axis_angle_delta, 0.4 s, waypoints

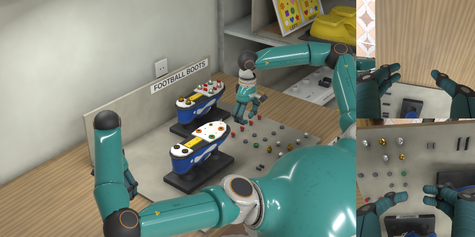R 504 -122 144, 0 0 -100, -27 96 0, 26, tips 0 -22 129, 12 21 131, -12 21 131. L 349 457 177, 0 -1 -100, 91 41 0, 62, tips 0 40 145, 12 -39 146, -12 -39 147. Base. Camera -741 850 1076, 76 -42 -50, -51 -86 -5

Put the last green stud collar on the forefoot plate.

right position: 0.1 -4.6 -8.3; rotation: -0.94 0.29 0.18 0.2; gripper: 2.6; thumb: 0.0 0.0 0.0; index: 0.0 -0.1 0.0; middle: 0.0 0.0 0.0
left position: 0.0 0.0 0.0; gripper: 6.3; thumb: 0.0 0.0 0.0; index: 0.0 0.0 0.0; middle: 0.0 0.0 0.0
base: 0.0 0.0 0.0
